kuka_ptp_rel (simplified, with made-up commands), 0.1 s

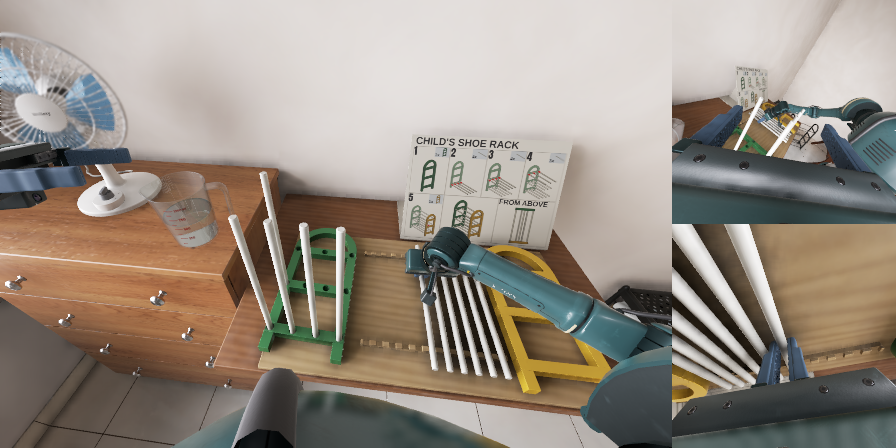R joints 25 48 -42 103 -149 76 -123, 486 -310 27, 40 -13 -91, 30 95 -1, 11. L joints 37 39 1 93 -57 89 -33, 463 224 410, 6 -100 -7, -95 -8 29, 110. Torso joints 487. Base. Camera 111 -15 582, 73 -14 -67, -19 -98 0

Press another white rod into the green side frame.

R: GRIP(0.4)
